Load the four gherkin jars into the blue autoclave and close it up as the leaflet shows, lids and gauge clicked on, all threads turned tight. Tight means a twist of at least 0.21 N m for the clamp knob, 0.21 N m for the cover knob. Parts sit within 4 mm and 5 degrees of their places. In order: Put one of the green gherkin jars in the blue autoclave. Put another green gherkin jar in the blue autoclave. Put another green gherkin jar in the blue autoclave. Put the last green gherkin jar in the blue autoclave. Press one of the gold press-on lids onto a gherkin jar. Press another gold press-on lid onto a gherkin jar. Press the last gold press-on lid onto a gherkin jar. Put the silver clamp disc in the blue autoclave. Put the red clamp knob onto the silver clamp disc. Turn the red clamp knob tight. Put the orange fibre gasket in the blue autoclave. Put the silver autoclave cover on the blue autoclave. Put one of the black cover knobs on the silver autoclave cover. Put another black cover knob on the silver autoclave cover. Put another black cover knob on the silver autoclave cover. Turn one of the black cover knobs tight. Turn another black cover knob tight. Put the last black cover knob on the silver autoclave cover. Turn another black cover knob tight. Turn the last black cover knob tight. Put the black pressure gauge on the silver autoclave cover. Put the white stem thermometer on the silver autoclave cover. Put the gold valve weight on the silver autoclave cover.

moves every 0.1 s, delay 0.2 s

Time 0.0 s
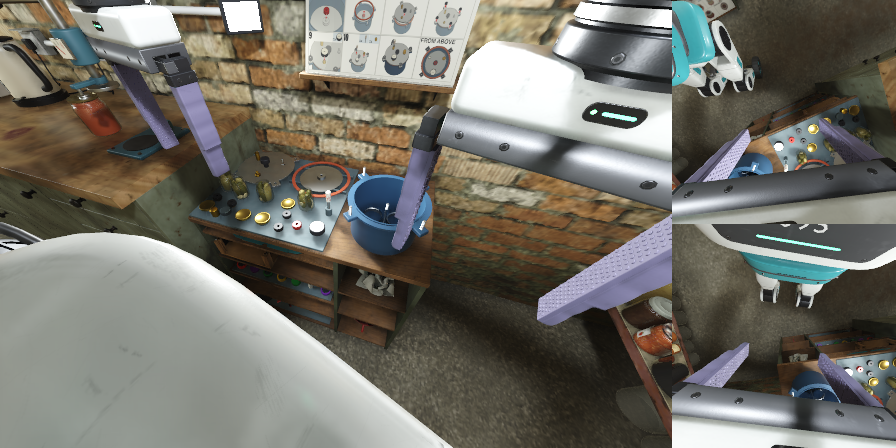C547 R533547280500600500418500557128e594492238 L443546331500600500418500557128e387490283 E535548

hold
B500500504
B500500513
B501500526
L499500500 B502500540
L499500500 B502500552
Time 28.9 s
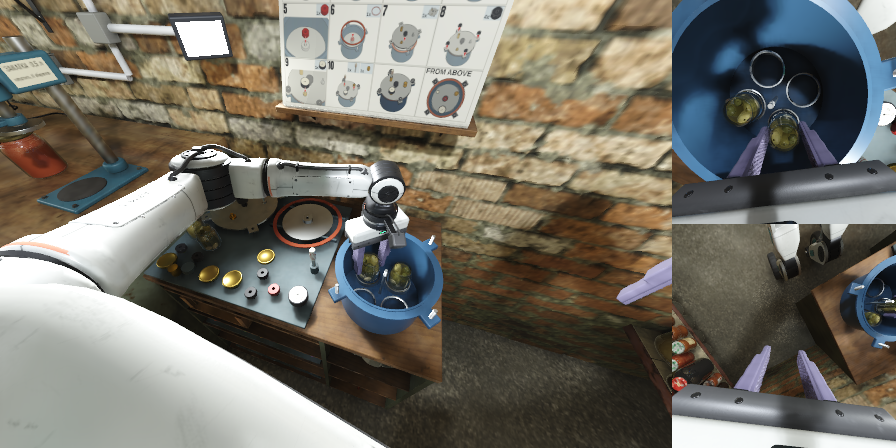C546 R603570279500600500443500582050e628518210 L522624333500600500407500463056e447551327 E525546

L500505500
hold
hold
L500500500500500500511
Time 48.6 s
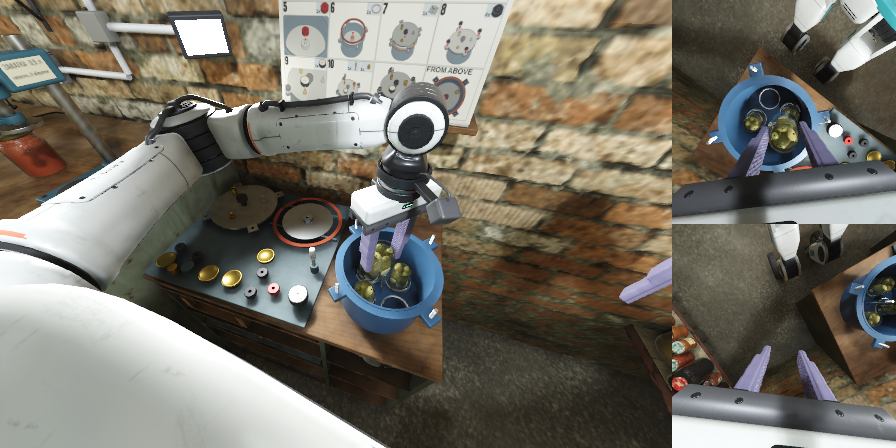C546 R603569279500600500443500582050e628518210 L527591311499600500409499458057e455535328 E525546

L517550494e515523494
L507550498e503521496
L501538500e499518497
L499525500e498513498
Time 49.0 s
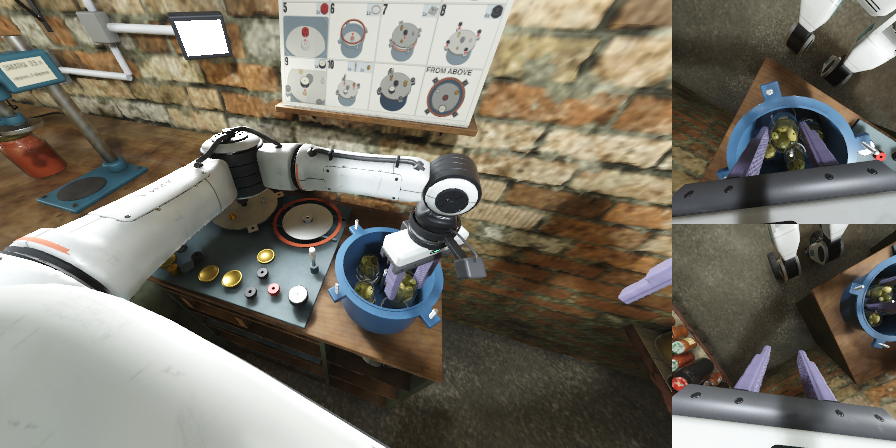C546 R603570279500600500443500582050e628518210 L536612308500600500407500463057e463545325 E525546

L499513500
L499506501
hold
hold
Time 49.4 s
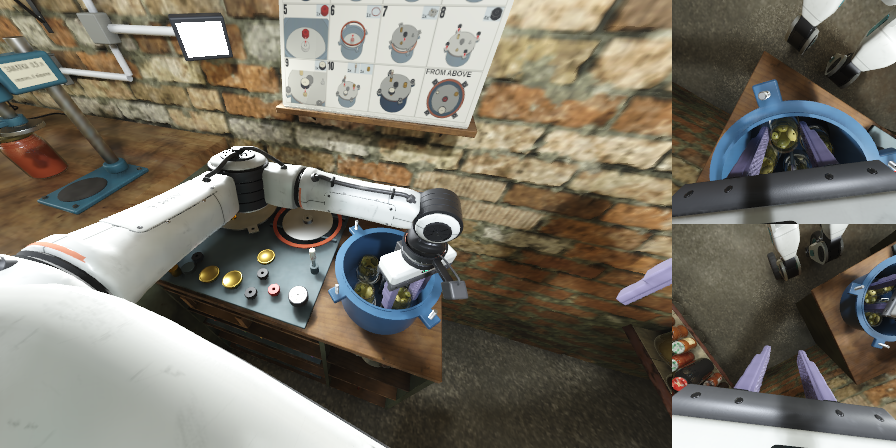C546 R603570279500600500443500582050e628518210 L536620308500600500407500463057e463549324 E525546

hold
L500501500
L500502501500501500500
L499504501
L499505501
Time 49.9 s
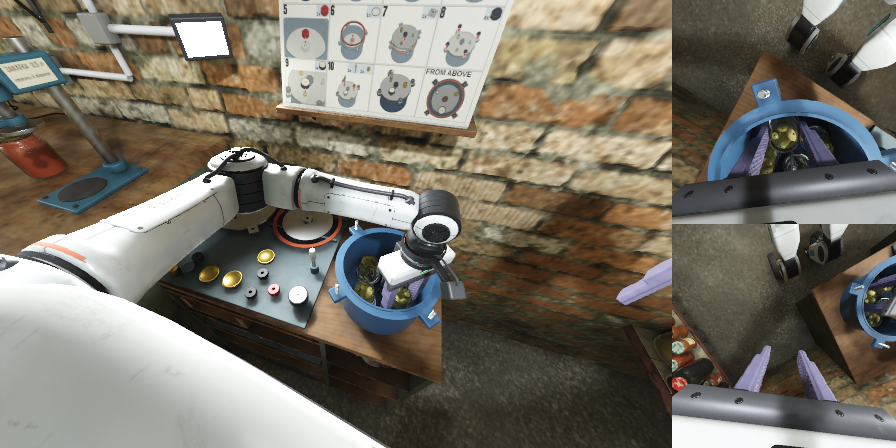C546 R603570279500600500443500582050e628518210 L536621308500600500407500464057e463550324 E525546

L500505500
L500505500
L500505500
L500505500
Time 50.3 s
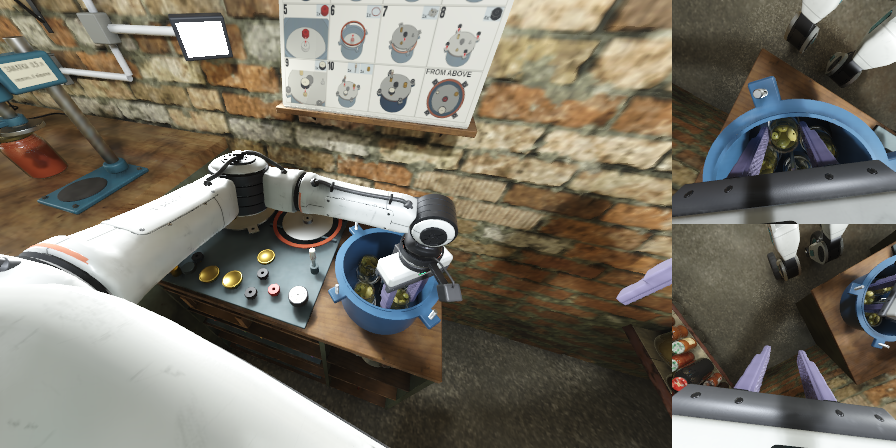C546 R603570279500600500443500582050e628518210 L536623308500600500407500464057e463551324 E525546

L500505501
L500505500
L500503500
L500501500
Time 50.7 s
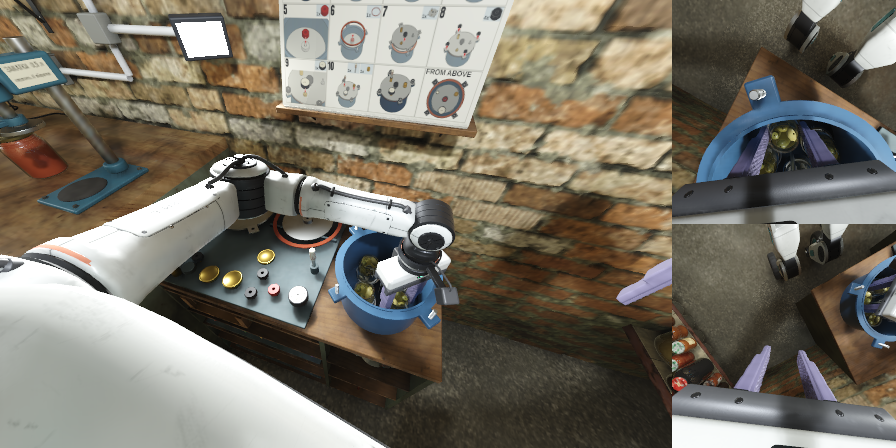C546 R603570279500600500443500582050e628518210 L536626308500600500407500464057e462552324 E525546

hold
hold
L500501501500500500510
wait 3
L500501500
hold
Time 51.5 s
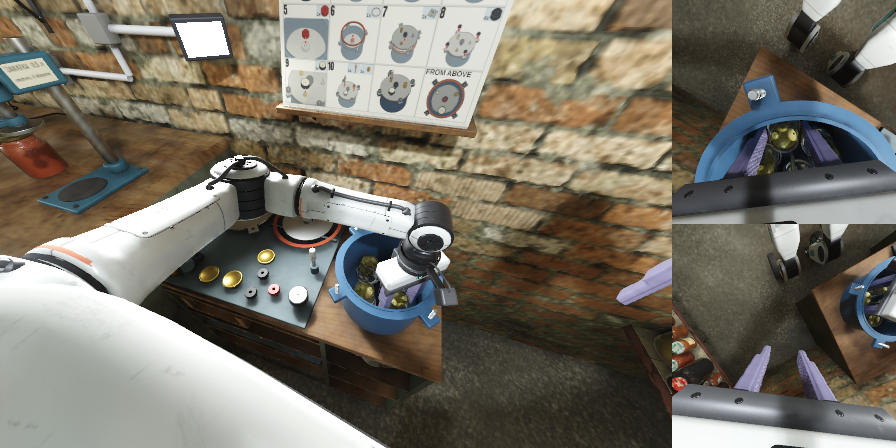C546 R603570279500600500443500582050e628518210 L536626308500600500407500464067e462553324 E525546

L500492500
L499478500
L494463503500499500500
L485452507500497500500
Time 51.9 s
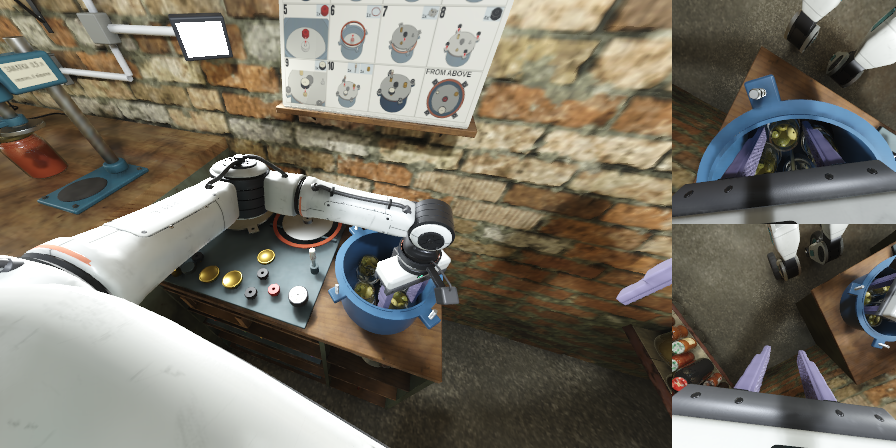C546 R603570279500600500443500582050e628518210 L536622308500600500407500464067e462551324 E525546

L473451512500495500500e475474509
L460459518500493501500e460476509
L450471523500492501500
L445482526500491501500
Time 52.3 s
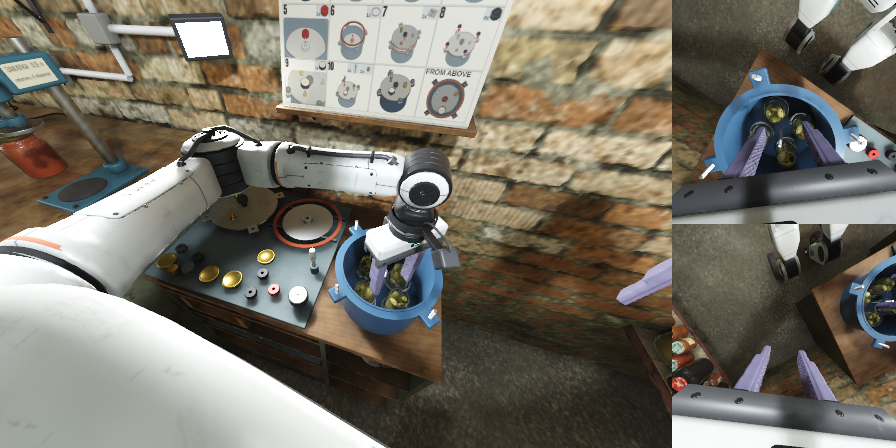C546 R603570279500600500443500582050e628518210 L525602313501600501410501457067e451541328 E525546

L442490527500490501500
L441495527499490501500
L441499527499490501500
L442501528500490500500e445496481
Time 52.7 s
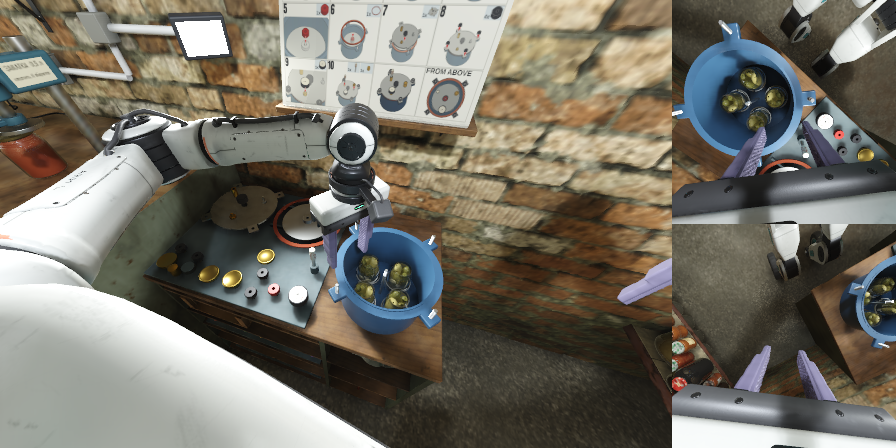C546 R603569279500600500443500582050e628518210 L500596325500600501417501445067e425538326 E525546

L442504528500490500500e450495478
L442507527500490501500
L444512527500491501500
L445517527500491501500
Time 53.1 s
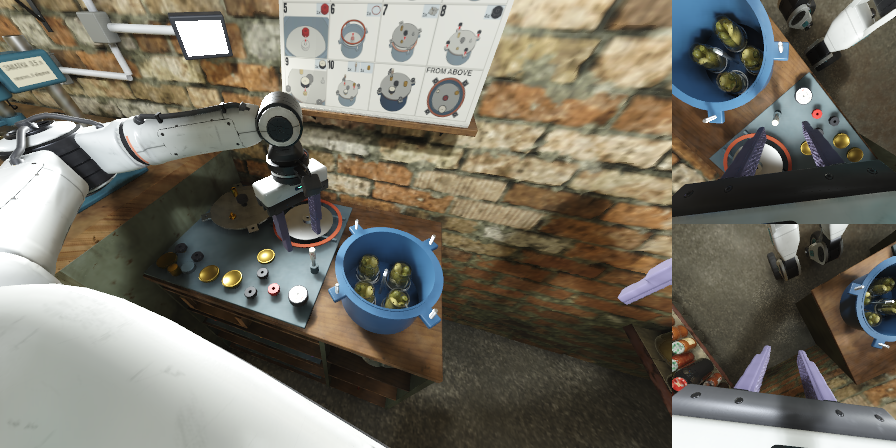C546 R603569279500600500443500582050e628518210 L475597337501600500426501433067e402537317 E525546

L449527524500491501500
L457539520501492501500
L468547515501495500500
L481550509501497500500e496506495
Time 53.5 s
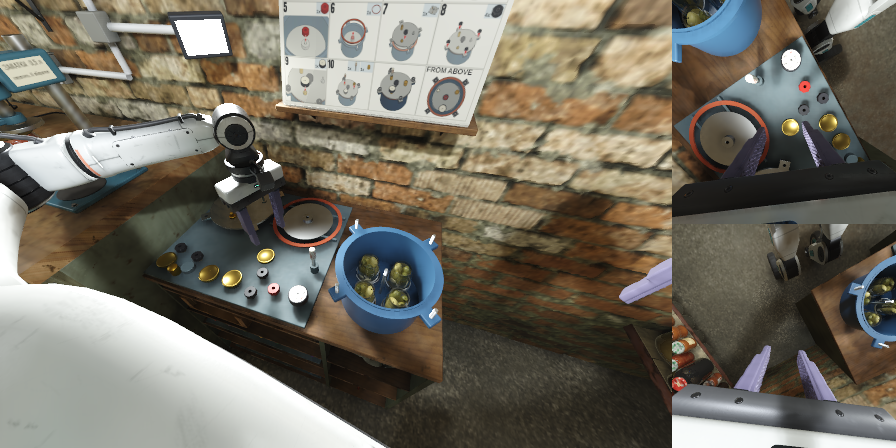C546 R603569279500600500443500582050e628518210 L455606346500600500434500425067e392538309 E525546

L492544504
L499531501
L500518500
L500508500
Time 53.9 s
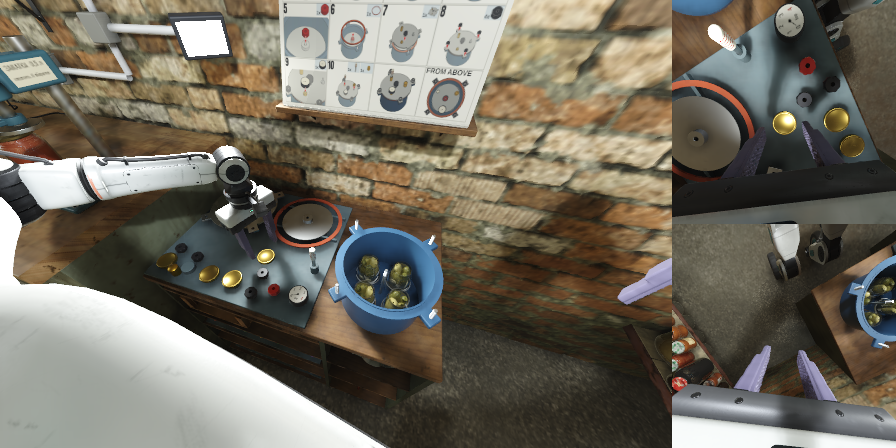C546 R603569279500600500443500582050e628518210 L448628349500600500437500422067e389542306 E525546

L500504500500500500500
hold
hold
L501499500
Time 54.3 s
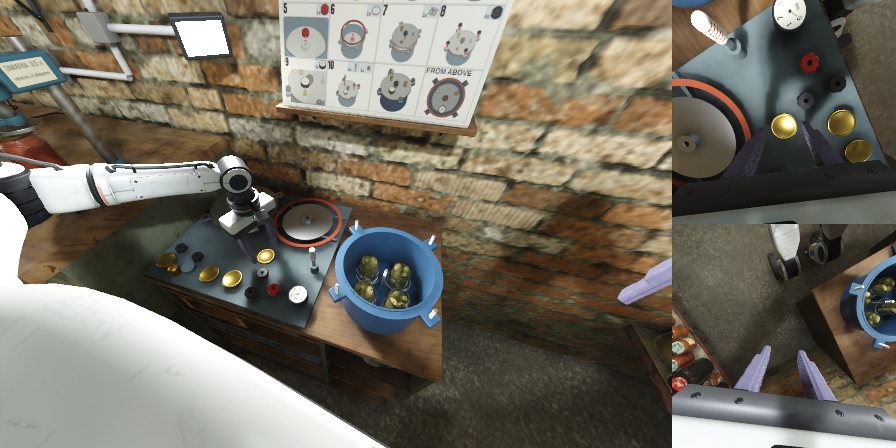C546 R603569279500600500443500582050e628518210 L448630349500600500437500422067e389543306 E525546

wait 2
L500508500
L500515499
L500514499
L500508500500499500500
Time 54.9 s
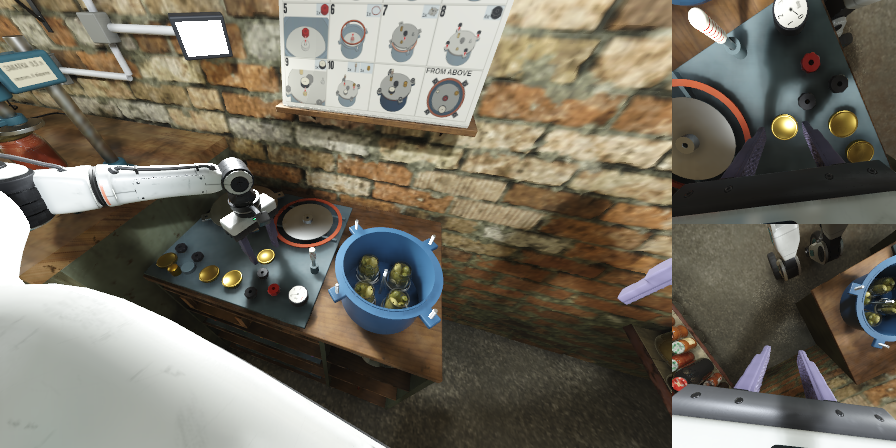C546 R603569279500600500443500582050e628518210 L448633349500600500437500422067e390544306 E525546

hold
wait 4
L499500500500500500471
hold
L500500500
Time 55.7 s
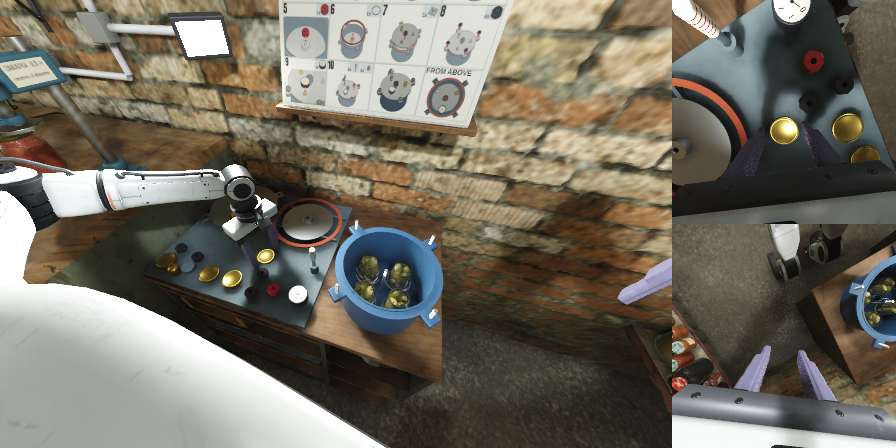C546 R603569279500600500443500582050e628518210 L448635349500600500438500422067e390545307 E525546

hold
hold
hold
L500492500
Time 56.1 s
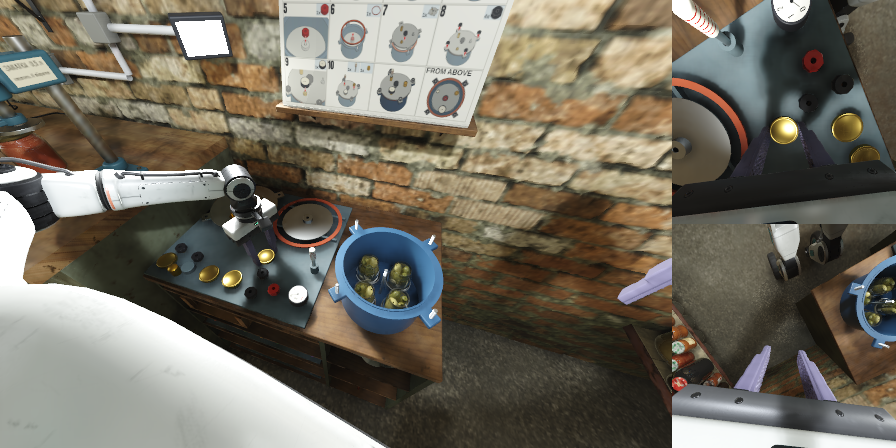C546 R603569279500600500443500582050e628518210 L448635349500600500438500422051e390545306 E525546

L501478500
L506461499500502500500
L514449496499504500500
L527447494499507500500
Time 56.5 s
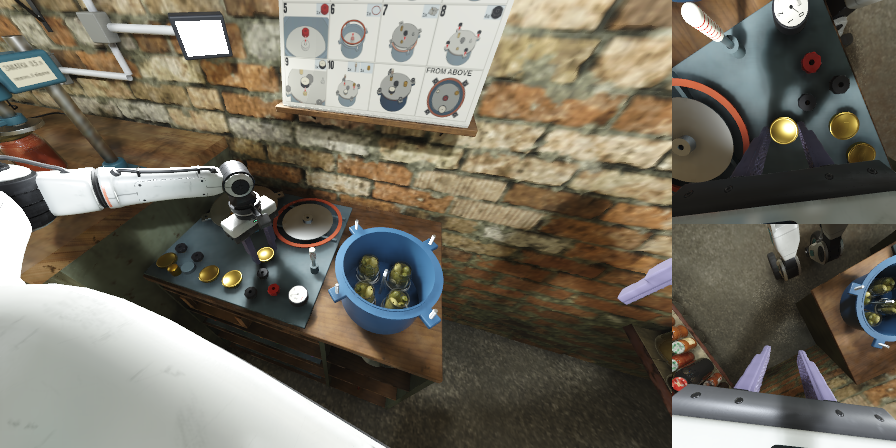C546 R603569279500600500443500582050e628518210 L448629349500600501438501422051e389542306 E525546

L541454491500510500500
L551464488500513500500e531493526
L558474487499515500500
L561481487500515500500
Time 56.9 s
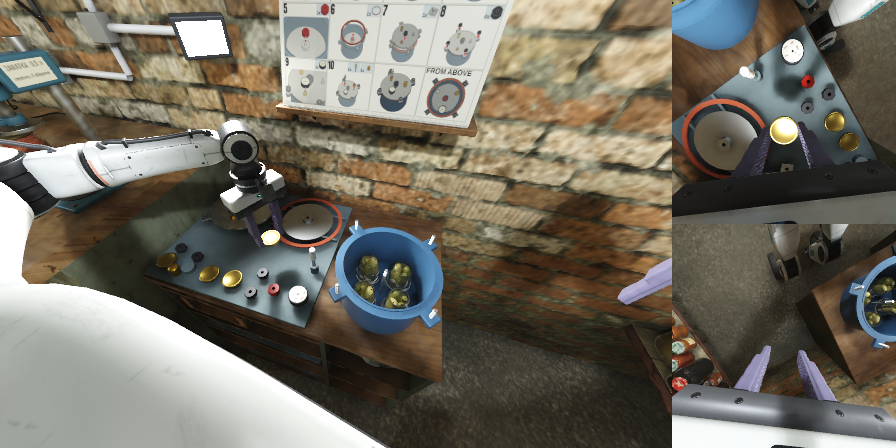C546 R603569279500600500443500582050e628518210 L462608346500600501428501430051e397539313 E525546

L562484486500515500500
L563484486500516500500
L563485486500516499500
L562492487500515499500e554496513
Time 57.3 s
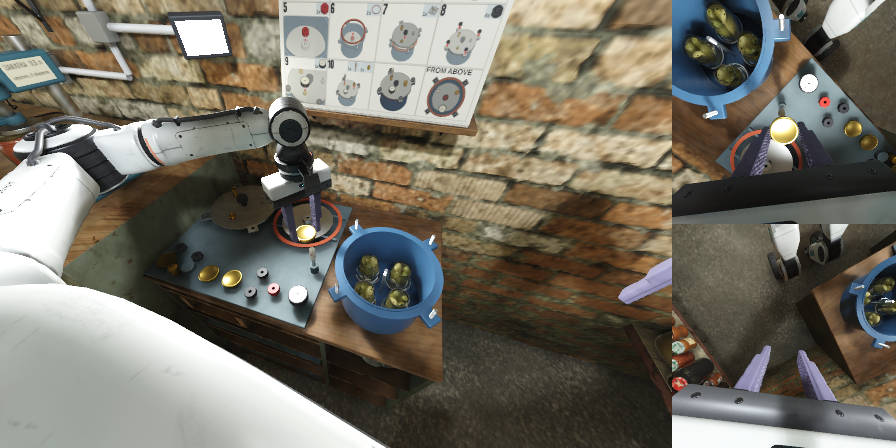C546 R603569279500600500443500582050e628518210 L488599340500600500414500448051e419538325 E525546

L560503487500515499500e554499508
L551519488500513499500e545508503
L535536492500509499500e532515500
L519541496501505499500
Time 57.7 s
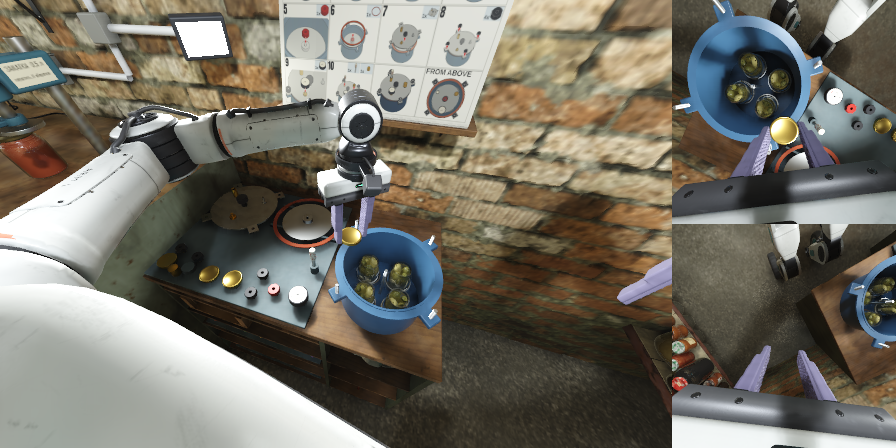C546 R603570279500600500443500582050e628518210 L515598334500600500405500470051e442539329 E525546

L507531499
L501519500
L499510500
L499505500
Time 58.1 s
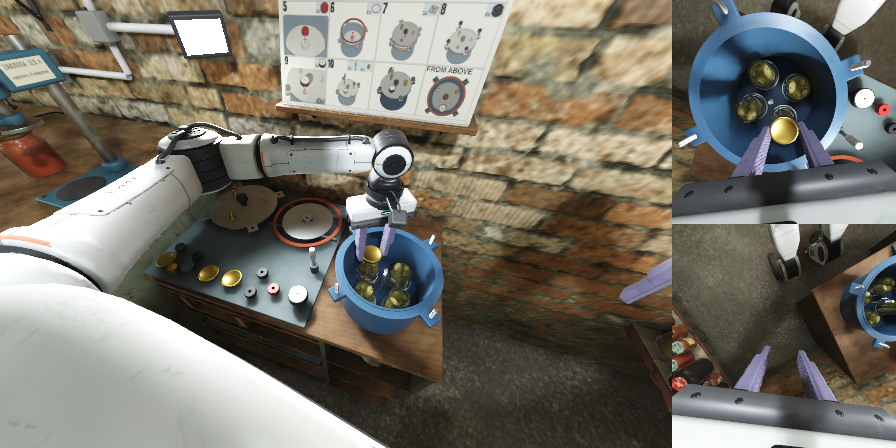C546 R603569279500600500443500582050e628518210 L522611333500600500403500476051e447543328 E525546

hold
hold
L500500501
hold
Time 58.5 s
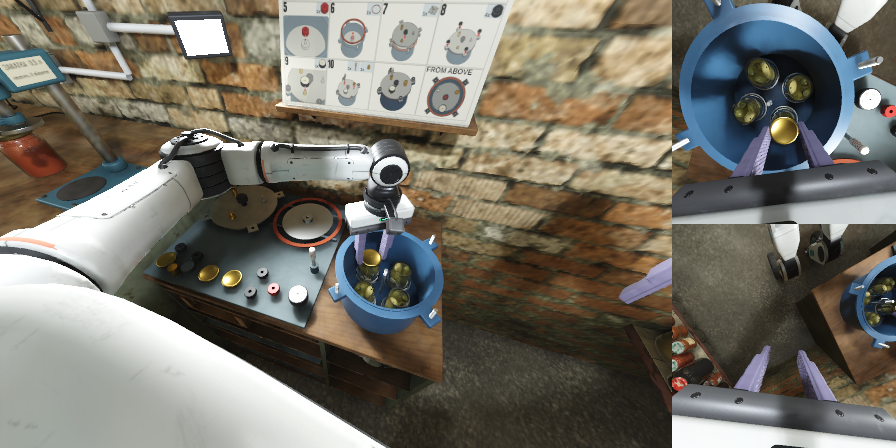C546 R603569279500600500443500582050e628518210 L522613333500600500403501476051e447545328 E525546

L500500500
L500501499
L500502500499500500500
L500505500
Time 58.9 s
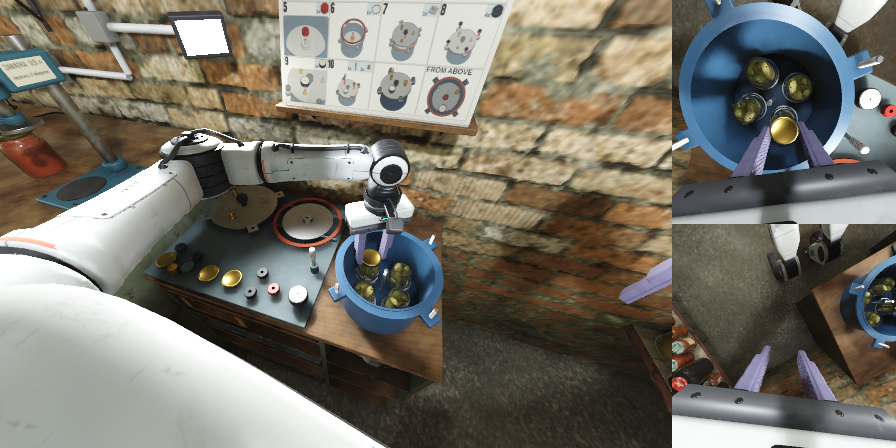C546 R603569279500600500443500582050e628518210 L522614333500600500403501476051e447545328 E525546

L501507500
L500509500
L500509500
L500510500
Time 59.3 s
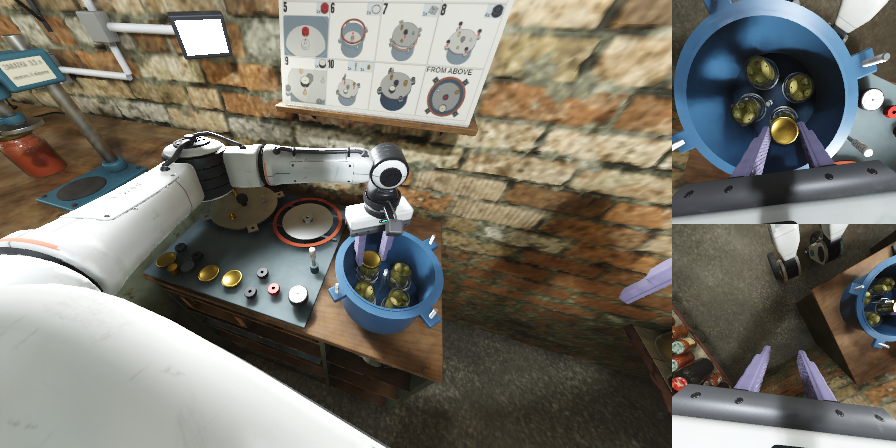C546 R603569279500600500443500582050e628518210 L522616333500600499403500476051e447546328 E525546

L500512500
L500514500
hold
hold
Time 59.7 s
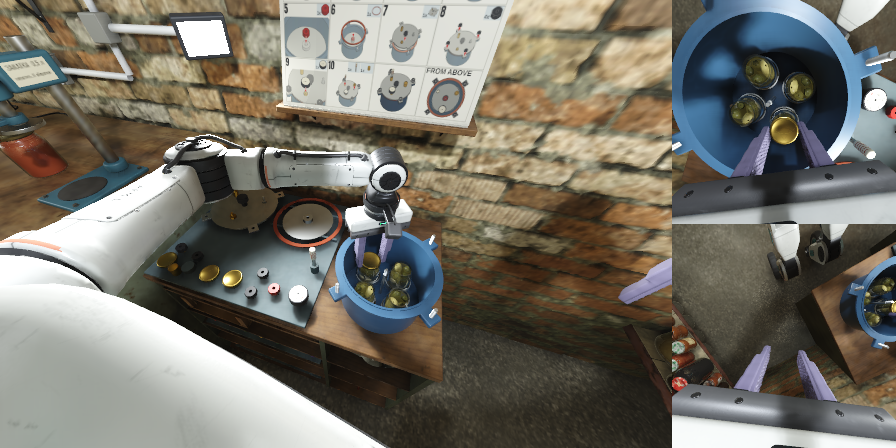C546 R603569279500600500443500582050e629518211 L522617333501600500403501476051e447547328 E525546

hold
L500506500
L500501500500500501511
L500500500
L500500500500500500500
hold
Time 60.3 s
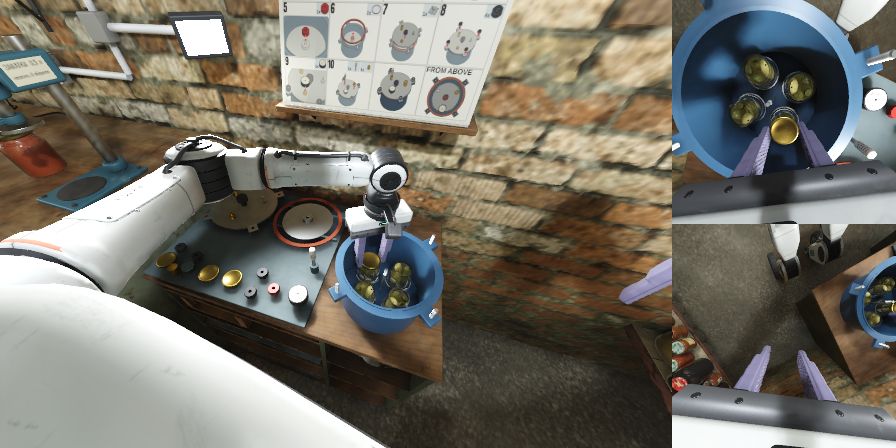C546 R603569279500600500443500582050e628518210 L522617333500600500403500476051e447547327 E525546

L500499500
hold
L500497500
L500486500
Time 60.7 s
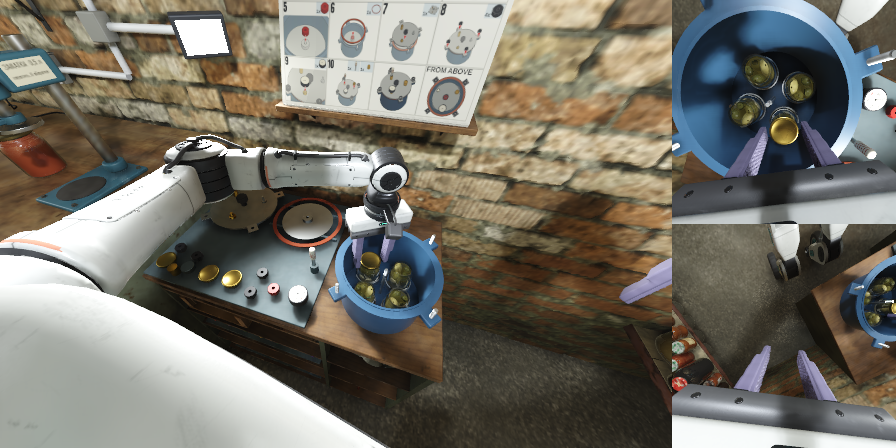C546 R603569279500600500443500582050e628518210 L522617333500600500403500476062e447547327 E525546

L499472500500500500506
L491460500500498500500
L480456499500496500500e483476503
L462468499499493500500
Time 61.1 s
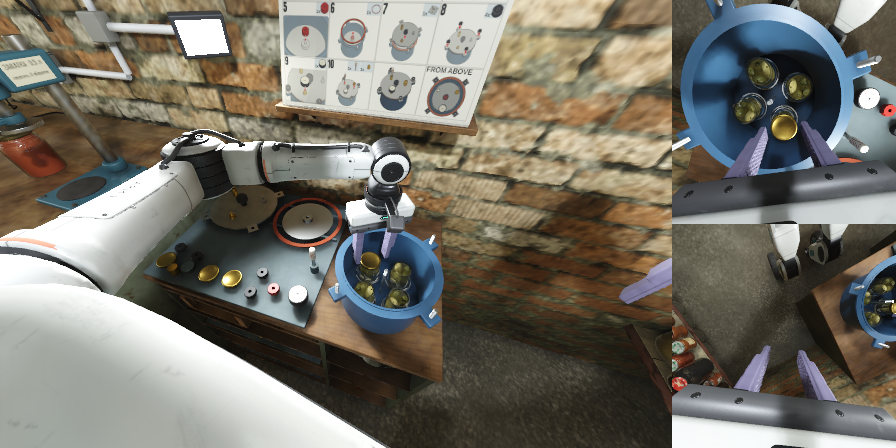C546 R603569279500600500443500582050e628518210 L522609333500600500403500476062e445542328 E525546

L446485498499489500500
L438497498500487501500
L436503497500487501500
L435507497499487501500
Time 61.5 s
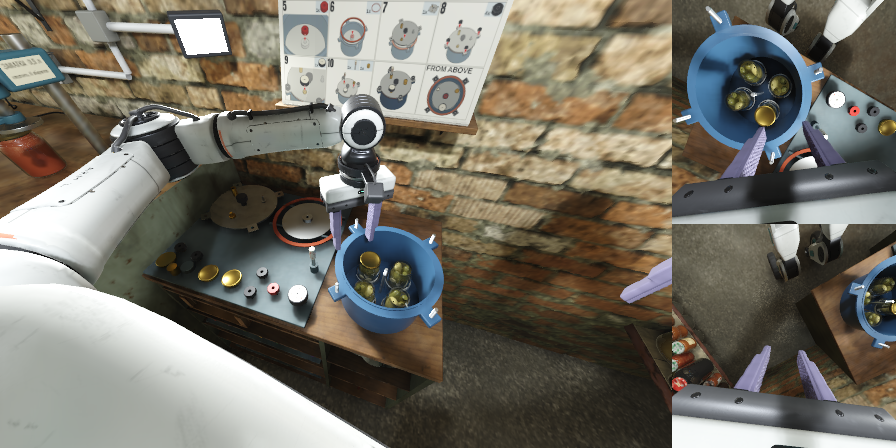C546 R603568279500600500443500582050e628517210 L503597332501600500407501463068e425537326 E525546

L435510497499487501500e438500471
L436513498499487500500e444498466
L437516498499487501500e447496462
L438519497499487501500
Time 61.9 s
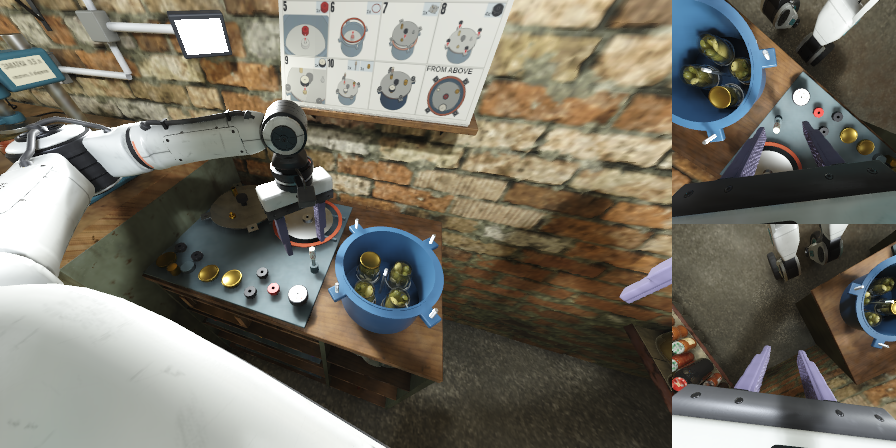C546 R603570279500600500443500582050e628518210 L476601331501600500416501446068e398539314 E525546

L439521497500488501500
L440524497500488501500
L443526498500489501500
L453532499500491500500
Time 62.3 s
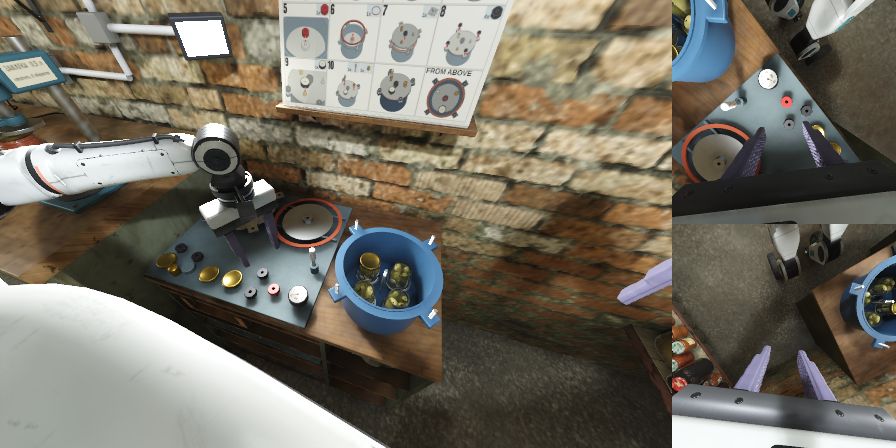C546 R603569279500600500443500582050e628518210 L449609330500600500428500431068e379536295 E525546

L465537499500493500500
L480531499500496501500
L492522500
L499513500
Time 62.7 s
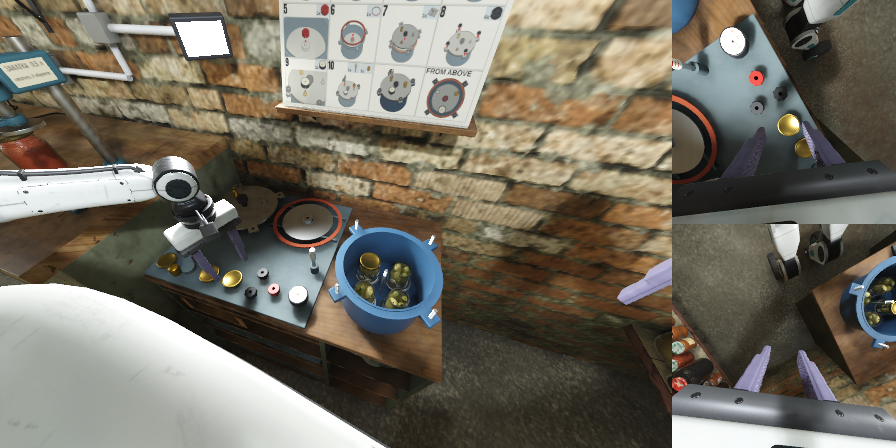C546 R603569279500600500443500582050e628518210 L430624329500600499437500422068e374534285 E525546

L501506500
L500502500
hold
L500500500
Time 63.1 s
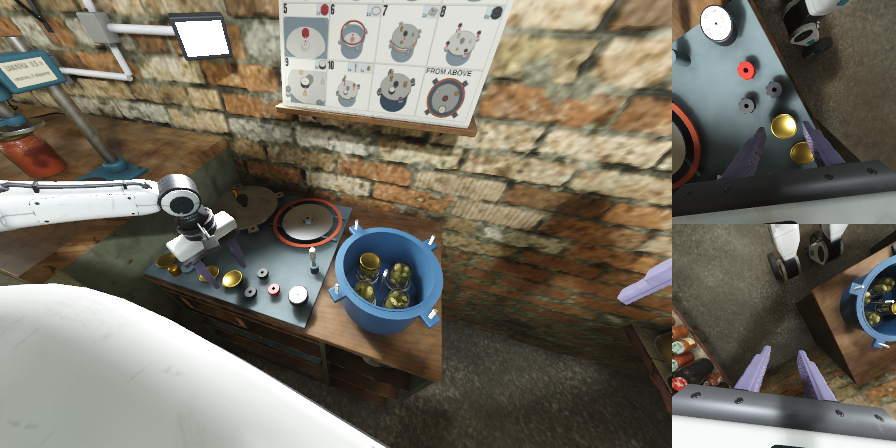C546 R603569279500600500443500582050e628518210 L430628329500600499437499422068e374534286 E525546

hold
L500501500500499500500
L500508500
L500514499501499499500
L500513499
L499507500
